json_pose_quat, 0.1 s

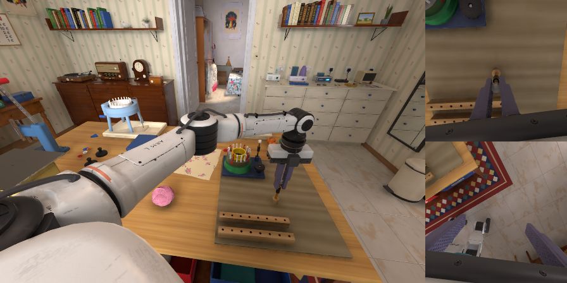R 433 -250 384, 0 0 -100, 0 -100 0, 128. L 622 211 108, 0 0 -100, 71 -70 0, 15. Base. Head 46 32. Camera 133 64 570, 59 61 -52, 72 -70 0
{"right": {"position": [0.433, -0.250, 0.384], "rotation": [0.000, -1.000, 0.000, 0.000], "gripper": 0.128}, "left": {"position": [0.622, 0.211, 0.108], "rotation": [0.001, -0.923, -0.384, 0.001], "gripper": 0.015}, "base": [0.000, 0.000, 0.000], "head": [0.798, 0.551]}

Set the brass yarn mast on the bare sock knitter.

{"right": {"position": [0.433, -0.251, 0.383]}, "left": {"position": [0.622, 0.212, 0.129], "rotation": [0.001, -0.923, -0.384, 0.000], "gripper": 0.000}, "head": [0.796, 0.553]}
